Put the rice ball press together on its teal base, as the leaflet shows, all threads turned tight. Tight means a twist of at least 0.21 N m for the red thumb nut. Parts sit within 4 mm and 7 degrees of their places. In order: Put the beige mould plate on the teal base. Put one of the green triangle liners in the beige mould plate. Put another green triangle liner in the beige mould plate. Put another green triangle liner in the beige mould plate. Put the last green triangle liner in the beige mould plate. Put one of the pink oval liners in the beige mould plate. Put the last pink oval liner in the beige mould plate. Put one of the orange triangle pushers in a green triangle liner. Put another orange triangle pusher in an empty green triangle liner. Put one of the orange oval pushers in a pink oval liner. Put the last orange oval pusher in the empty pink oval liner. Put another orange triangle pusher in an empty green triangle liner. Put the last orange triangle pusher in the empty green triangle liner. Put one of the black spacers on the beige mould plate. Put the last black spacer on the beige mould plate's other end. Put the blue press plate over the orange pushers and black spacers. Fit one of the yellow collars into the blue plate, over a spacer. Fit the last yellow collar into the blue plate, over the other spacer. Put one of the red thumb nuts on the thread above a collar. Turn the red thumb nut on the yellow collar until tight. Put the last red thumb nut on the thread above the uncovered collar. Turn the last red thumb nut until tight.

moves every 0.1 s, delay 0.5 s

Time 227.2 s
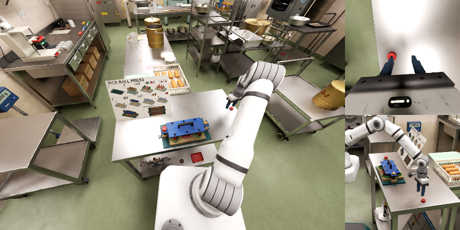C551 R615673413499600499408499461050e580559344

hold
R500504501
R500509501
R499517501
R499520501
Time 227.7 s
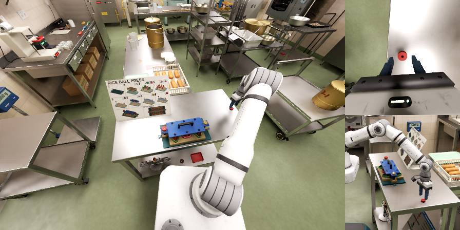C551 R622674415499600499411499455050e584566346

R499517500
R500511500
hold
hold
hold
R500500499501500500472
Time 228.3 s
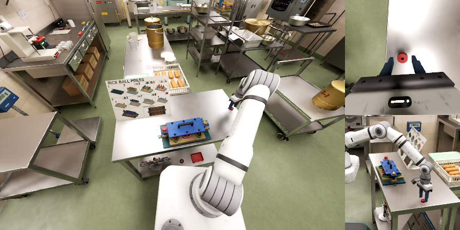C551 R621681416499600499411499455050e585571348

hold
hold
hold
hold
hold
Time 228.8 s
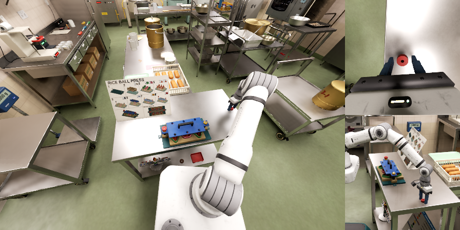C551 R621683416499600499411499455050e585571348

hold
hold
R500499500500500500504
R499495499
R496489497500499500500
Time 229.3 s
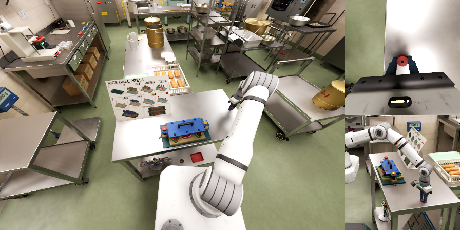C551 R621683416499600500411499455029e585571348

R487482491500495500500
R476478483500490500500
R464478474499486500500
R457479469499483500500
R453481466500481500500
R453481465500481500500
R452482465500481500500
R452482466499481500500
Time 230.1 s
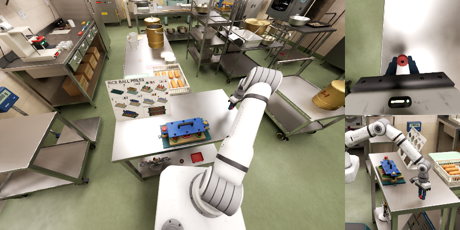C551 R615676411499600500415499447029e580559343

R453482466499481500500
R453482466500481501500
R453482465500481501500
R453482466500481500500
R454484467499482500500
